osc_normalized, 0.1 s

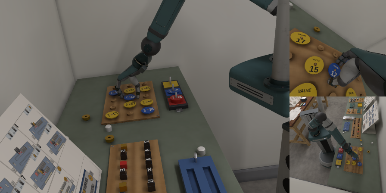R 451 449 24, 0 0 -100, 68 74 0, 55, tips 15 11 124, 21 82 125, 4 82 125. Base. Camera -567 743 508, 85 -30 -42, -38 -92 -11

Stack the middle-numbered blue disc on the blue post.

[0.000, 0.001, -0.004, 0.000, 0.000, 0.000, -0.10, -0.001, 0.016, 0.000, 0.000, -0.015, 0.000, 0.000, -0.015, 0.000, 0.000, 0.000, 0.000]
